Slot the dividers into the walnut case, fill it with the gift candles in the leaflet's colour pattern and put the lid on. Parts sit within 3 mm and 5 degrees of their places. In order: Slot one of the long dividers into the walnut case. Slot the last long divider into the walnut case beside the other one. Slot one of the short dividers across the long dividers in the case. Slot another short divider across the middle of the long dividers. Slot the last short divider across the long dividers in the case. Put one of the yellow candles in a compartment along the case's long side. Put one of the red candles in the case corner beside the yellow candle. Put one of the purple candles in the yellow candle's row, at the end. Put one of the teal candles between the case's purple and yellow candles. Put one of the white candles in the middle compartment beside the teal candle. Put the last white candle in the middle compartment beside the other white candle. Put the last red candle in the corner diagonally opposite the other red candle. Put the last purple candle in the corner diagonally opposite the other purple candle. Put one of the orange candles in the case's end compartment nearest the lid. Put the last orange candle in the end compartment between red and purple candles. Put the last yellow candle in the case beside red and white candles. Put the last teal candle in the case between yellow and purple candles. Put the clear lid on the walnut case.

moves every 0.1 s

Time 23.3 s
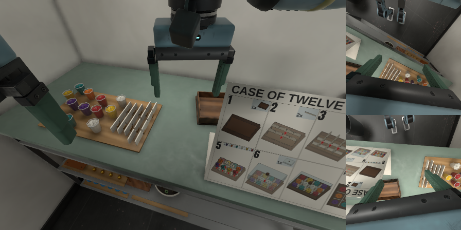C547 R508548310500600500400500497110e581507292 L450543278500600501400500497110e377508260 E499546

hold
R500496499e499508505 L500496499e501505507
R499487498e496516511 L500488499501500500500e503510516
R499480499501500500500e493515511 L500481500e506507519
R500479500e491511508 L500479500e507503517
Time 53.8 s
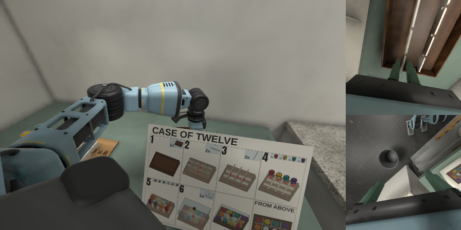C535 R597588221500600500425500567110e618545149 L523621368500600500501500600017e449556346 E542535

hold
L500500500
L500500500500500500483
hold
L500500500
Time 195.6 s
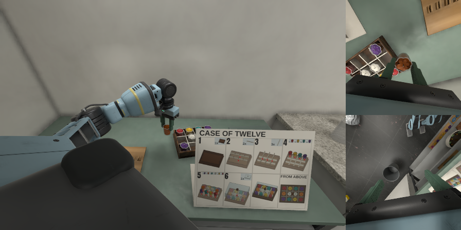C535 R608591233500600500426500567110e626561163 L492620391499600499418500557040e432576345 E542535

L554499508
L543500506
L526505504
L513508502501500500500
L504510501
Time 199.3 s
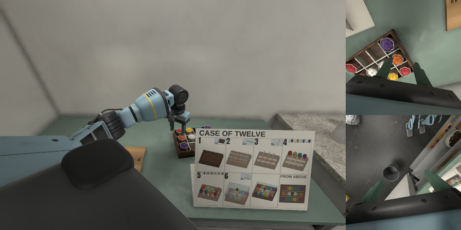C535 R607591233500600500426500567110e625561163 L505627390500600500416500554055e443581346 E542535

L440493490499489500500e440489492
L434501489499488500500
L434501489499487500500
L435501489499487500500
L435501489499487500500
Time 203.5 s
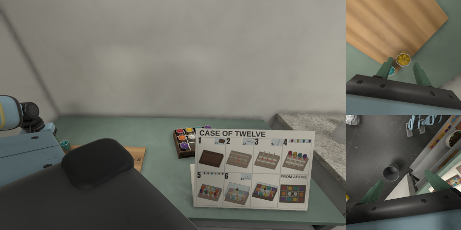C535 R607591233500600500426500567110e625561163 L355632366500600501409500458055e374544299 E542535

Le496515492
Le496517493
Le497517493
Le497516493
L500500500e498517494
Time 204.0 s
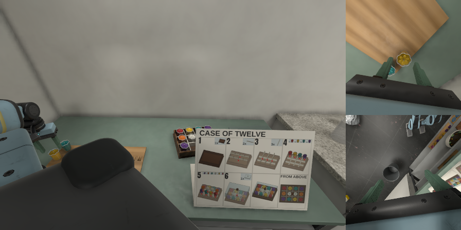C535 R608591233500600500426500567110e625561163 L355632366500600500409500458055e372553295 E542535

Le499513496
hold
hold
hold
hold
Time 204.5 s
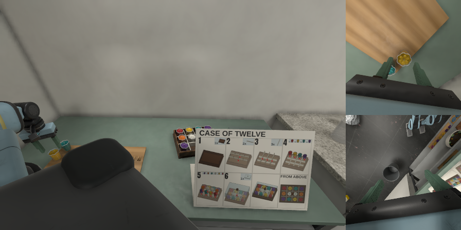C535 R607591233500600500426500567110e625561163 L355632366500600500409500458055e372556293 E542535

L500502500500496500500
L500503500500491500500
L500504500500488500500
L500505499499487500500
L500506499499488500500
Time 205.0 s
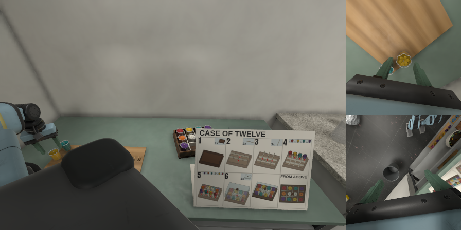C535 R607591233500600500426500567110e625561163 L355634365500600500417500444055e372556294 E542535

L500508500500490500500
L500510500500494500500
L500510500
L500507500
L500504500
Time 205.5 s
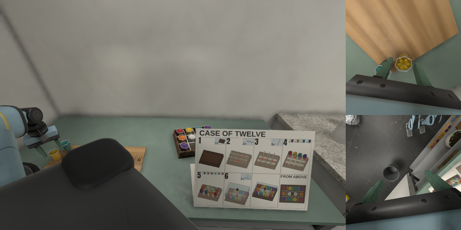C535 R607591233500600500426500567110e625561163 L355638365500600500423500436055e373557295 E542535

hold
hold
L500500500
hold
L500500500500500500480
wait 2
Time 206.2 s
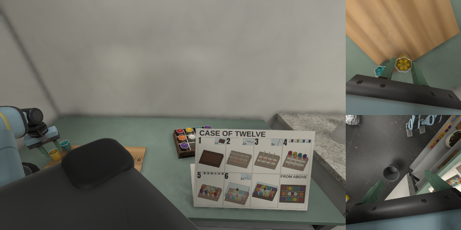C535 R607591233500600500426500567110e625561163 L355639365500600500423500436042e373557296 E542535

hold
hold
L500500500500500500492
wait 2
L500487500
L501472500e497494491
L508460500e496490488
L518456501500499500500e496487489
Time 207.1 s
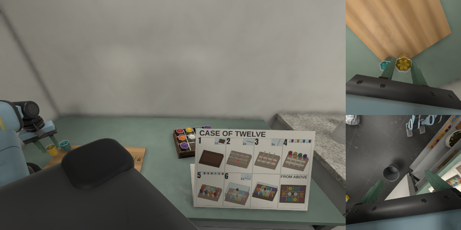C535 R607591233500600500426500567110e626561163 L356628365500600500423500436040e372554292 E542535

L538470503500498500500e498489494
L557489504499498500500e500494501
L566499505499498500500e502498508
L566500506500497500500e504499513
L566501505500497500500e506500518
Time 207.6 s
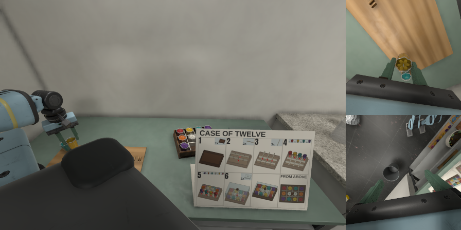C535 R608591233500600500426500567110e626561163 L385621368499600500426499433040e372551294 E542535

L565500505500497499500e508501522
L565499505500497499500e510501525
L565500505499498500500e514502531
L566499506499498500500
L565499506500497499500
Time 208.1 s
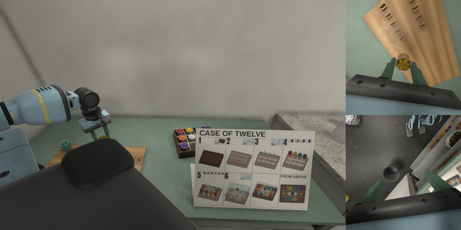C535 R608591233500600500426500567110e626561163 L420621372499600500429499429040e379552309 E542535

L565500505500497500500
L565499505500498500500
L565500506500498500500
L564500506500497500500
L564499506500497500500
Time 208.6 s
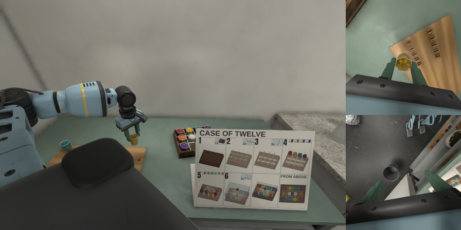C535 R608591233500600500426500567110e626561163 L456621375499600500433499426040e395553330 E542535

L565499506501497500500
L565500506e549500532
L565500506500498499500
L565498506500497499500
L565499505500497500500
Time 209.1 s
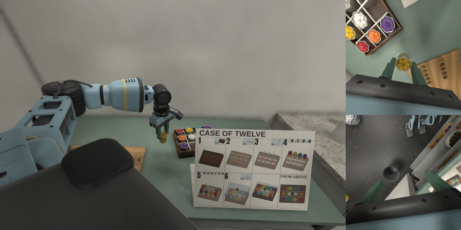C535 R607591233500600500426500567110e625561163 L488621378499600500436499423040e422554346 E542535

L565500506501497500500
L566500506
L565499506501498500500e564500505
L563499506501497500500e565500500
L557499506e559501495
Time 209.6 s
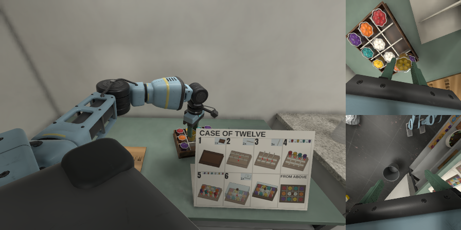C535 R608591233500600500426500567110e626561163 L527621381499600500441499419040e457555351 E542535

L547502504500498500500
L530504504
L515507503
L505509502501500499500
L501508501
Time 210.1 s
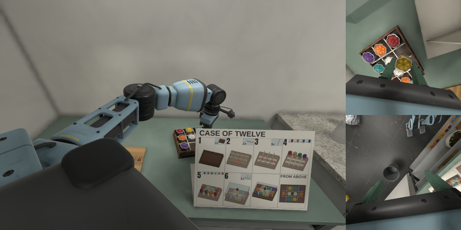C535 R608591233500600500426500567110e625561163 L542623383499600500443499418040e474557348 E542535

L499506500
L499504500
hold
hold
hold
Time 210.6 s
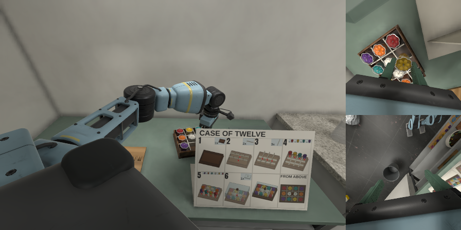C535 R608591233500600500426500567110e626561163 L542626383499600500443500418040e474558348 E542535

L501508501
L501517501500501499500
L501524501
L501525501
L501522500
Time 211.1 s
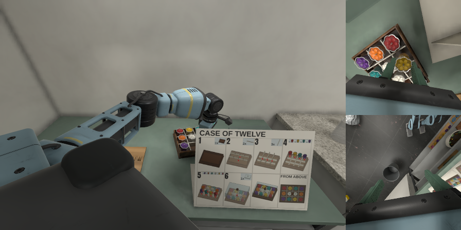C535 R608591233500600500426500567110e626561163 L542633383500600500442500419040e476563347 E542535

L500518500
L500512500
L500509500
L500505500
L500505500
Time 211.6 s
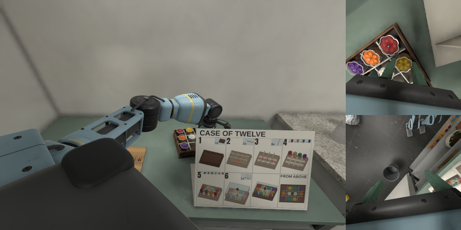C535 R608591233500600500426500567110e626561163 L542640383500600500442501419040e477567347 E542535

hold
hold
hold
L500503500500500500515
L500500500
hold
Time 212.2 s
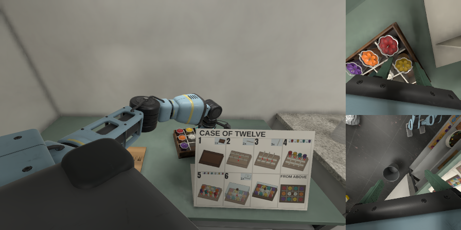C535 R607591233500600500426500567110e625561163 L542641383500600500442500419055e476567346 E542535

hold
L500499500
hold
hold
hold
L500487500e497490503
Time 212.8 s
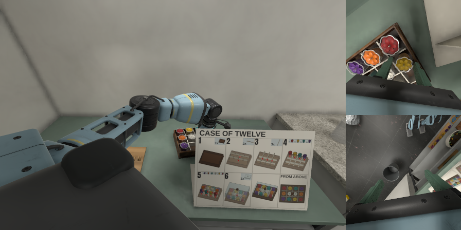C535 R608591233500600500426500567110e625561163 L542640383500600500442500419055e477566346 E542535

L497473499e492483506
L485465500e477480509
L469467500e462481511
L452480500e447487510
L440493499e438493506
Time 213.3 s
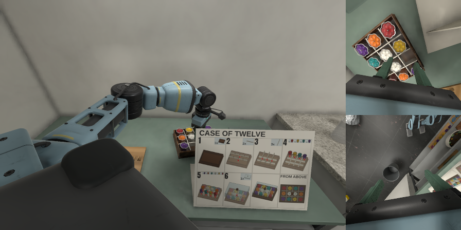C535 R608591233500600500426500567110e625561163 L533625383501600501442501419055e460557351 E542535

L435500499e436496501
L435501499e438497496
L435502499e440498492
L435501499e443497487
L435501499
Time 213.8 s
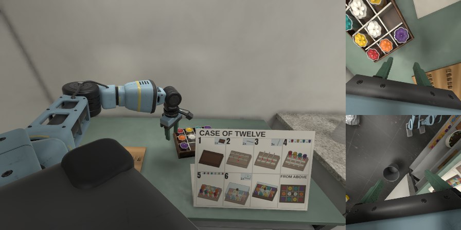C535 R607591233500600500426500567110e625561163 L495625382500600501442501419055e427555348 E542535

L435499499499500500500
L435502499
L436501500
L436500500
L436500499
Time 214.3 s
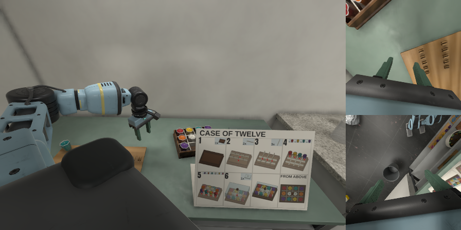C535 R608591233500600500426500567110e626561163 L460625382500600500442501419055e401554335 E542535

L436501499
L436501499
L436500500
L436500500e476499471
L436500500e479501472
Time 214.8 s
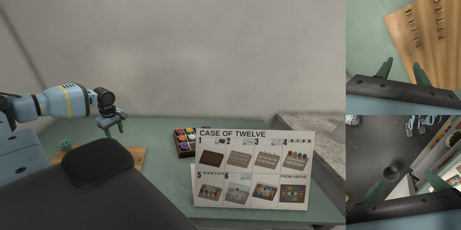C535 R608591233500600500426500567110e626561163 L425625382500600500442500419055e385552318 E542535

L437501500
L435501500
L435501500
L436500500
L436500500
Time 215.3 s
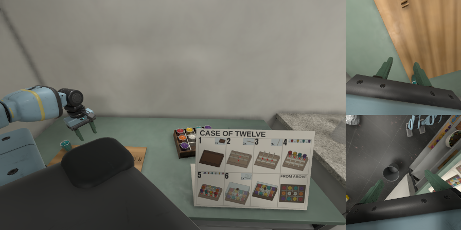C535 R608592234500600500426500567110e626561163 L390625381500600500442500419055e378551308 E542535

L437500500e498504495
L440501500
L451502501
L464502501501500500500
L479508500
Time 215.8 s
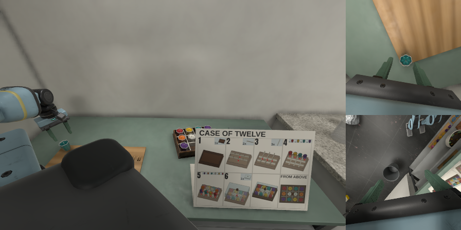C535 R607591233500600500426500567110e625561163 L362625380501600499442500419055e378552308 E542535

L491513500
L498514501
L500512501
L500508500
L500504500
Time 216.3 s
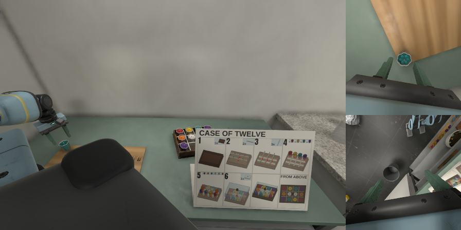C535 R607591233500600500426500567110e625561163 L358632380500600500442500419055e379553310 E542535

hold
L500501500
hold
hold
L500508499
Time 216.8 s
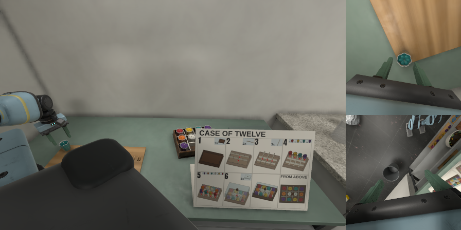C535 R607591233500600500426500567110e625561163 L358632380500600500442500419055e379554310 E542535

L500515497500499501500
L500515498
L500511500
L499507500
L500504500
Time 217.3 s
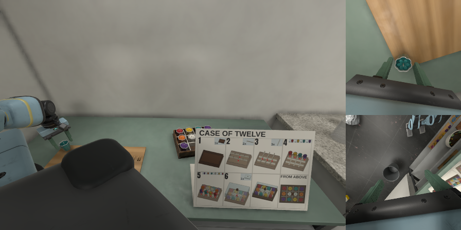C535 R607591233500600500426500567110e625561163 L358638380499600500442500418055e380555311 E542535

hold
hold
hold
L499500500500500500480
hold
L500500500
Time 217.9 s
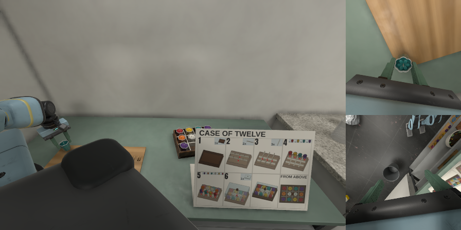C535 R607591233500600500426500567110e625561163 L358639380500600500442500418041e380555312 E542535

hold
hold
L500500500500500500492
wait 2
L500487500
L501473500
L508460499
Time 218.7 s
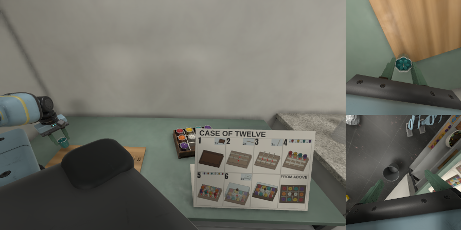C535 R607591233500600500426500567110e625561163 L358633380499600500442500418040e379553309 E542535

L518456499
L537470500e493495487
L555489500
L565498500
L566501499
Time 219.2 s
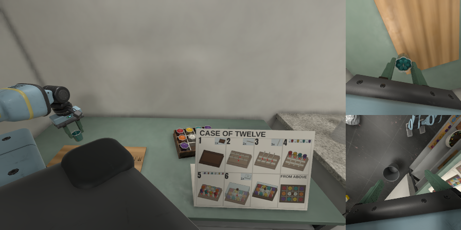C535 R608591233500600500426500567110e626561163 L384621380499600500443500418040e376550305 E542535

L565500500500501499500
L565500499
L565499499
L565500499
L565500500
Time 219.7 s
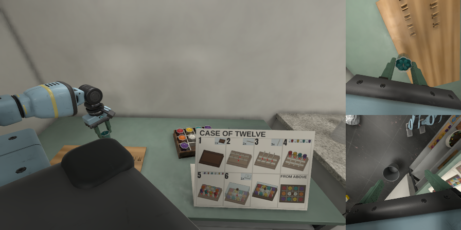C535 R608591233500600500426500567110e626561163 L420621380499600501442500419040e381550313 E542535

L564500500
L564499500
L564499499
L564500499
L564500500
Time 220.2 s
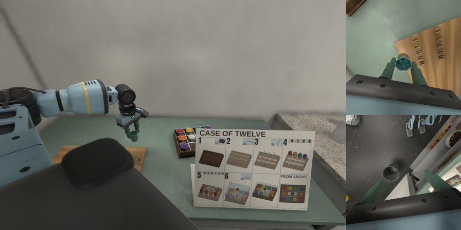C535 R608591233500600500426500567110e626561163 L455621380500600501442500419040e395553329 E542535

L564500500e539504531
L564499500501500500500
L564498501
L564500500
L564500500
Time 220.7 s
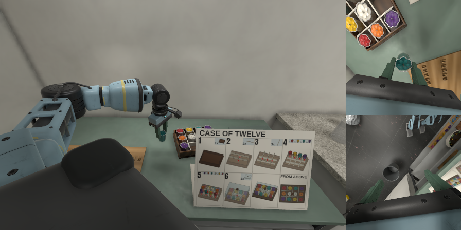C535 R608591233500600500426500567110e626561163 L486621380500600501442501418040e418555345 E542535

L564499500e556501518
L565499500
L563499500501500500500
L555501500
L545501500
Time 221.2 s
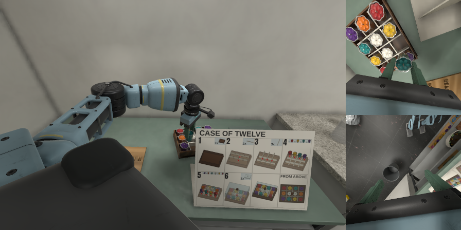C535 R608592233500600500426500567110e625561163 L522621381499600501442501418040e449557351 E542535

L528504500
L514507500
L505508501
L501508500
L500507500
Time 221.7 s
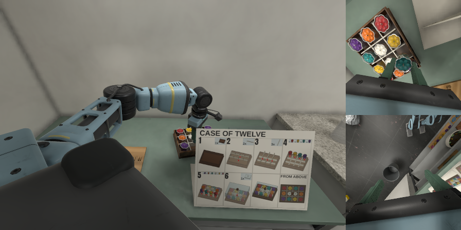C535 R608591233500600500426500567110e626561163 L528625381500600502442501418040e458559351 E542535

hold
L500501500
hold
hold
L500511500
L501523500499500500500e504508499
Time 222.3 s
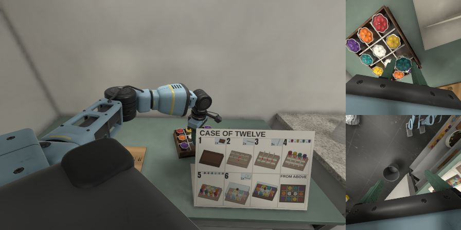C535 R608591234500600500426500567110e626561163 L528628381500600502442501418040e458560351 E542535

L501530500e506511499
L501527500e505511498
L500520500500500499500e503509498
L500513500e502506499
L500508500
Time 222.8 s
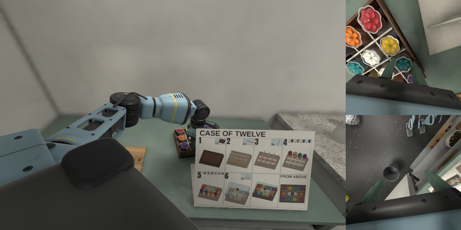C535 R608591233500600500426500567110e626561163 L529640381500600500442500418040e460565350 E542535

L500504500
hold
hold
L500502500500500500515
L500500500
hold
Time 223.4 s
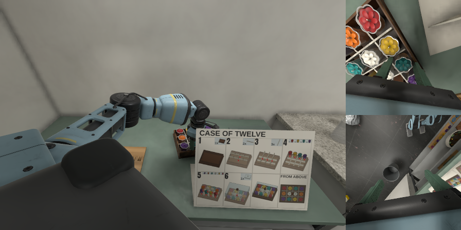C535 R608591233500600500426500567110e625561163 L528641380500600500442500418055e460566350 E542535

hold
hold
hold
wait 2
L498488500
L494478499
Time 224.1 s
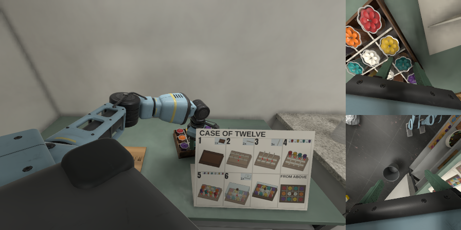C535 R608591233500600500426500567110e625561163 L528639380500600500442500419055e460565350 E542535

L479481496
L465494492
L466506493
L478513495
L490515497
